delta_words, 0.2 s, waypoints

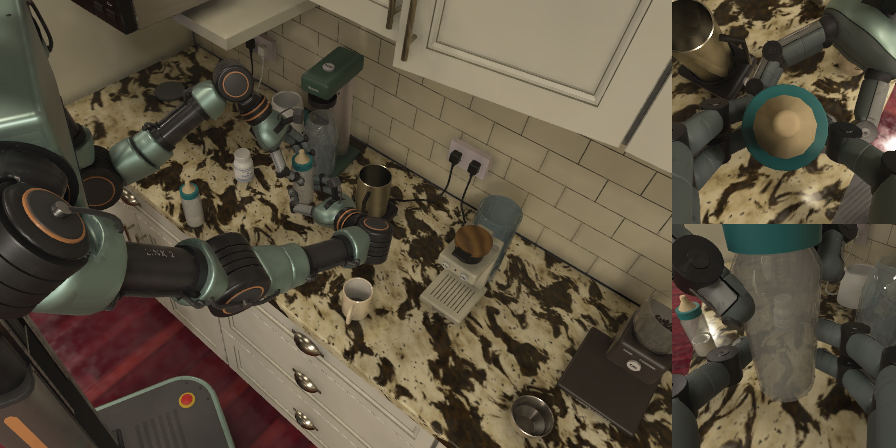R -23 825 817, -57 24 79, 81 0 58, 37, tips 0 -27 145, 12 27 147, -12 26 146. L -28 776 822, 56 81 -14, -25 0 -97, 36, tips 0 28 145, 12 -25 146, -12 -27 146. Camera 1830, 4 75 66, 100 -5 0

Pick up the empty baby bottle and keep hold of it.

R away 1 tipaway 0 close 15t500517495i500485496m500487497 L right 0 tipaway 0 open 14t500510500i500489500m500490500
